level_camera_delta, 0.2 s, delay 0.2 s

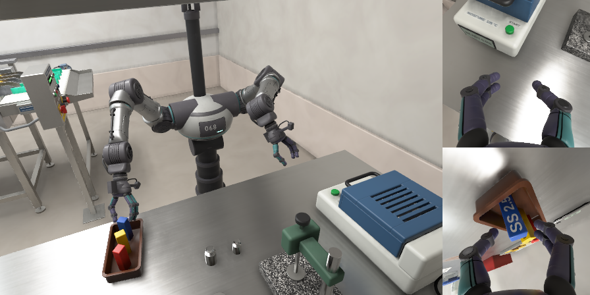R -288 523 529, 9 78 -62, 94 -28 -22, 45, tips 0 -28 96, 8 27 97, -8 28 97. L 172 454 670, 45 77 -45, -71 0 -70, 40, tips 0 26 96, 8 -25 97, -8 -25 97. Camera 593, -3 52 86, 100 6 0

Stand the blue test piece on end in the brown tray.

R502428507500500500501t500500500i500501500m500501500 L500500500500500500501t500500500i500500500m500500500
